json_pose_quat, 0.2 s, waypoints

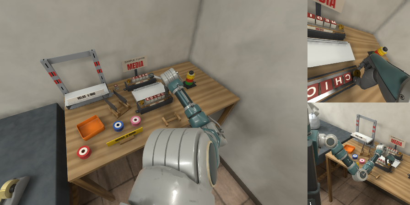R 186 -700 878, 2 0 -100, 1 -100 0, 10, tips 15 31 124, 16 66 124, 6 45 63, -10 42 57, -22 41 51. Base. Head -72 47. Camera 76 -82 1445, 22 -65 -73, -95 -32 0
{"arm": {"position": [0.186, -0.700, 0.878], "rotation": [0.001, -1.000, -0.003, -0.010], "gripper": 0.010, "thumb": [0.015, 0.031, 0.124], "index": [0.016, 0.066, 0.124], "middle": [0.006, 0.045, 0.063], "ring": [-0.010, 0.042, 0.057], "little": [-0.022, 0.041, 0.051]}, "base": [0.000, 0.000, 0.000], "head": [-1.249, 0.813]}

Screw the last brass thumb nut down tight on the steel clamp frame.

{"arm": {"position": [0.185, -0.701, 0.878], "rotation": [0.004, -1.000, 0.009, -0.008], "gripper": 0.000, "thumb": [0.017, 0.042, 0.121], "index": [0.017, 0.056, 0.122], "ring": [-0.010, 0.043, 0.056], "little": [-0.021, 0.041, 0.051]}, "head": [-1.247, 0.813]}
